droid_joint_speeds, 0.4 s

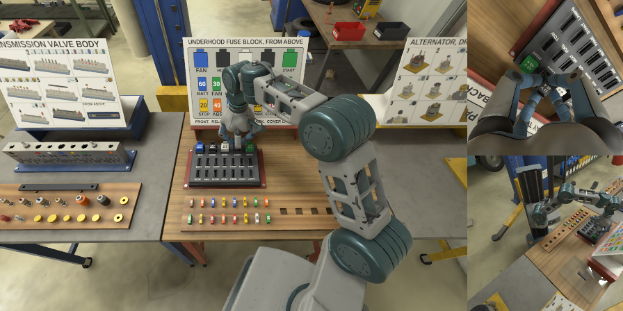R joints 2 -66 36 71 0 73 -55, 427 416 105, 0 0 -100, -49 87 0, 23, tips 0 -20 156, 20 0 157, 0 22 157, -21 0 157. Torso joints 575. Base. Head 29 54. Camera 4 199 677, 51 28 -81, 48 -88 0

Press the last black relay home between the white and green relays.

[0.04, -0.03, 0.03, 0.06, -0.05, -0.10, 0.01, 0.95, 0.000, 0.000, 0.000, 0.000, 0.000, 0.000, 0.000, 0.000, 0.000, 0.000, 0.000, 0.000, 0.000, 0.000, 0.000, 0.000, 0.00, 0.00]
